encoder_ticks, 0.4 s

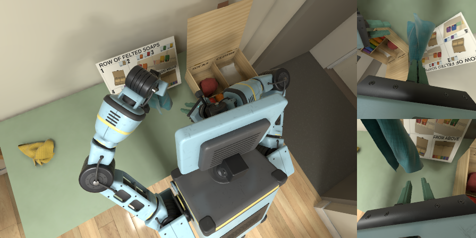R joints 147 33 -85 131 78 -79 78, 443 -37 1062, 59 30 -75, 43 -90 -1, 25. L joints 157 26 -82 80 -66 89 11, 534 66 1222, 30 -36 -88, 78 63 1, 2. Torso joints 342. Base. Camera 225 214 1868, 22 -23 -95, -48 -87 10
3718,2418,1086,3533,2939,1151,2931,25,3829,2343,1114,2960,1292,3058,2174,2,342,0,0,2048

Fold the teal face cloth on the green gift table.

3690,2414,1093,3507,2935,1207,2834,25,3821,2330,1134,2976,1240,3069,2281,3,342,0,0,2048
